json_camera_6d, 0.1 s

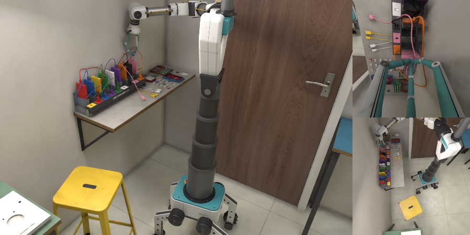R -288 -422 2002, -14 81 57, -54 -54 65, 0, tips 0 -5 201, 2 2 199, -6 3 200. Base. Camera 1737, 4 -85 -52
{"arm": {"position": [-0.288, -0.422, 2.002], "rotation": [-0.831, 0.218, -0.512, -0.539, -0.541, 0.645], "gripper": 0.000, "thumb": [0.000, -0.005, 0.201], "index": [0.002, 0.002, 0.199], "middle": [-0.006, 0.003, 0.200]}, "base": [0.000, 0.000, 0.000]}

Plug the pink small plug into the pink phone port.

{"arm": {"position": [-0.291, -0.411, 2.010], "rotation": [-0.831, 0.220, -0.511, -0.541, -0.532, 0.651], "gripper": 0.018, "thumb": [0.000, 0.014, 0.194], "index": [-0.016, -0.009, 0.191], "middle": [0.013, -0.008, 0.192]}, "base": [0.000, 0.000, 0.000]}
